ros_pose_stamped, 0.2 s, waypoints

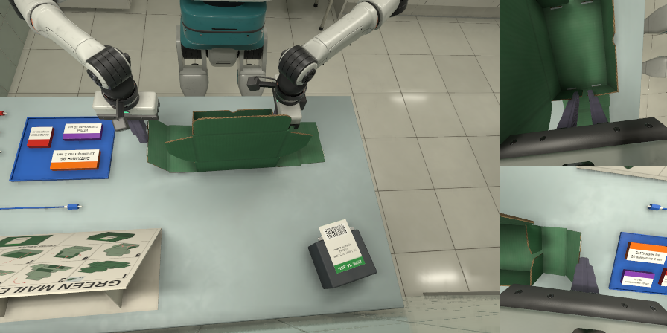R 519 -232 81, 0 0 -100, -3 -100 0, 0. L 508 131 78, 0 0 -100, -100 -3 0, 23. Base. Camera 923 -36 781, -40 11 -91, 7 99 9
right_pose: {position: {x: 0.5187, y: -0.2318, z: 0.0813}, orientation: {x: 1.000, y: -0.017, z: 0.000, w: 0.001}}
right_gripper: {position: 0.0000}
left_pose: {position: {x: 0.5080, y: 0.1306, z: 0.0775}, orientation: {x: -0.719, y: 0.695, z: -0.002, w: 0.000}}
left_gripper: {position: 0.0228}
base: {forward: 0.0000, left: 0.0000, turn_left: 0.000}

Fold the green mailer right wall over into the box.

right_pose: {position: {x: 0.5191, y: -0.2011, z: 0.1052}, orientation: {x: 1.000, y: 0.018, z: -0.001, w: -0.003}}
right_gripper: {position: 0.0400}
left_pose: {position: {x: 0.5087, y: 0.1320, z: 0.0667}, orientation: {x: -0.719, y: 0.695, z: 0.002, w: -0.003}}
left_gripper: {position: 0.0246}
